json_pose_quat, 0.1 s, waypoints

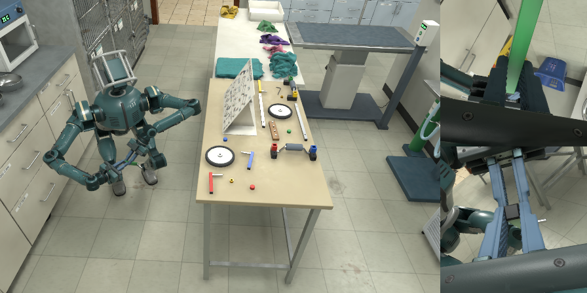R 439 -98 701, -50 86 -13, 85 45 -27, 15. L 423 -74 690, 20 -74 -64, 85 45 -26, 15. Base. Camera 1717 -229 1882, -66 37 -66, 47 88 4
{"right": {"position": [0.439, -0.098, 0.701], "rotation": [0.612, -0.461, -0.592, -0.248], "gripper": 0.015}, "left": {"position": [0.423, -0.074, 0.690], "rotation": [0.287, 0.420, 0.803, -0.311], "gripper": 0.015}, "base": [0.000, 0.000, 0.000]}

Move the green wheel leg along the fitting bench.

{"right": {"rotation": [0.614, -0.457, -0.593, -0.250], "gripper": 0.000}, "left": {"position": [0.423, -0.074, 0.688], "rotation": [0.284, 0.419, 0.805, -0.308], "gripper": 0.027}, "base": [0.000, 0.000, 0.001]}
